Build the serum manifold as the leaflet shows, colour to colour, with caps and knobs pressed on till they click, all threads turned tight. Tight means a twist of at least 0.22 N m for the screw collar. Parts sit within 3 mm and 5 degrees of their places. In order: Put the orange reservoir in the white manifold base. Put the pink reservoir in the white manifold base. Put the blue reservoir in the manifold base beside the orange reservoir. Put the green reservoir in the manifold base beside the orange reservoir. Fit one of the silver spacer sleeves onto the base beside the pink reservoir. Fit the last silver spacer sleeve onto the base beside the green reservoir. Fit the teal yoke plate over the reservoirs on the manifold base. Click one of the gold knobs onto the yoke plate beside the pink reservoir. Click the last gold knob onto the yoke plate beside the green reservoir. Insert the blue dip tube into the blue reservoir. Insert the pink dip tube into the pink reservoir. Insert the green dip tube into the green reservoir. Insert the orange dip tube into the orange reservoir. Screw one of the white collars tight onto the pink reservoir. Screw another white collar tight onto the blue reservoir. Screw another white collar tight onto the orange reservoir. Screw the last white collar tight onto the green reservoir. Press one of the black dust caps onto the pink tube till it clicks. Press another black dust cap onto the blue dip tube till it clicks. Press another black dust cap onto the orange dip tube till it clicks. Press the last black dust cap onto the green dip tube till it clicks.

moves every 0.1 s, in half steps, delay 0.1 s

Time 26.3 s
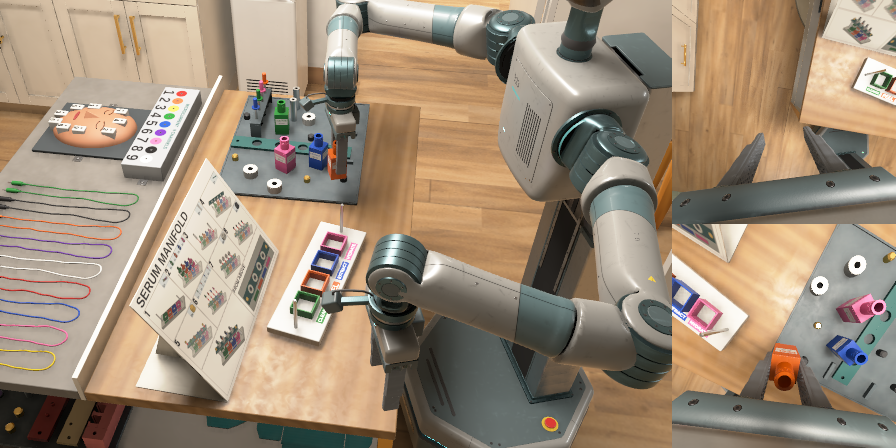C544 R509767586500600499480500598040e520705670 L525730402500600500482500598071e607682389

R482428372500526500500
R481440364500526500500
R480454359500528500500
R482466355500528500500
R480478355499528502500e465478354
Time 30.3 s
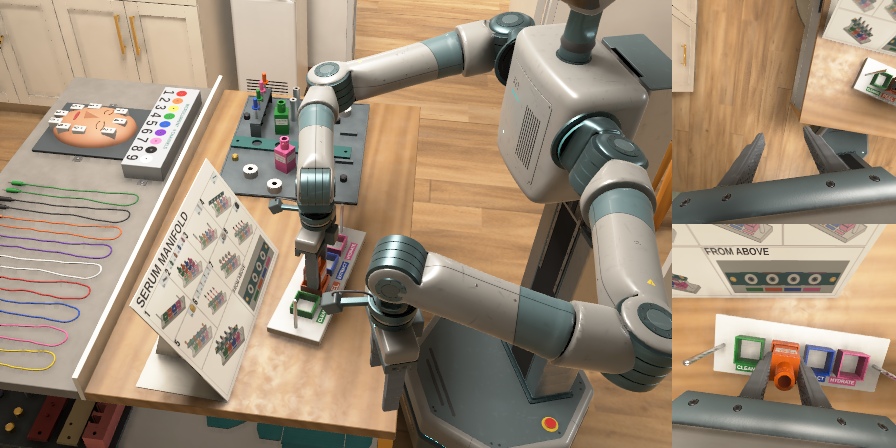C544 R496784506500600500533500595040e505713591 L524730402500600500482500598071e606682389

hold
R501498503500500500510
hold
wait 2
R503488503
R501468503
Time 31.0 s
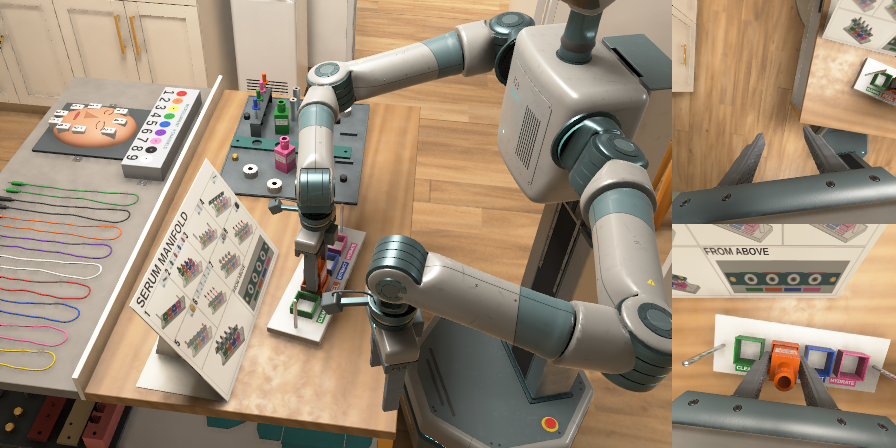C544 R496784506500600500533500595050e505713591 L525730402500600500482500598071e606682389

R501434503
R501400503
R499380516
R495378541500502500500
R486398575500506500500
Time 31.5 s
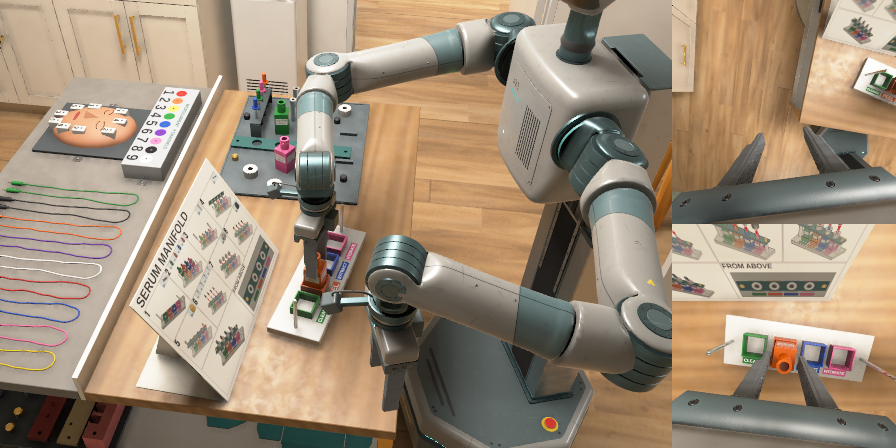C544 R496772506500600500533500595050e504706592 L524730402500600500482500598071e606682389

R481424605500508500500
R475452629500510500500
R474470639500510500500
R473482643500510500506
R472490644502510501500
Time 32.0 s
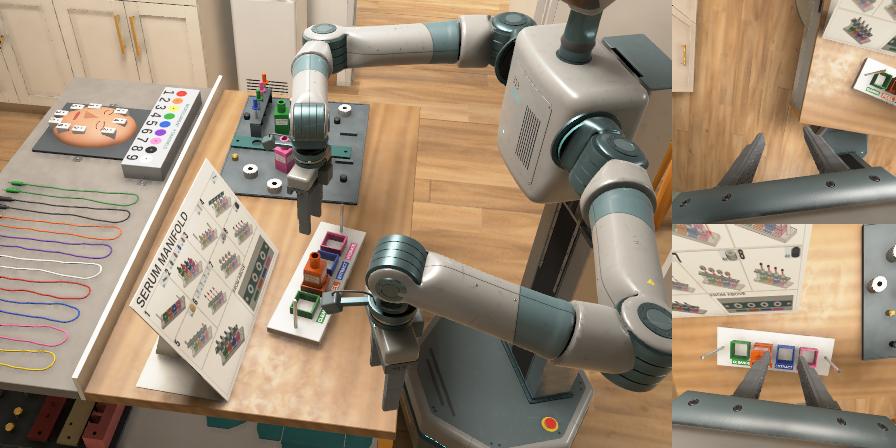C544 R492757525500600499537501593050e501698611 L524730402500600500482500598071e606682389

R472496644503512499500
R472502644503512499500
R472504644501512498500
R474506645500510500500
R474508645500510500500
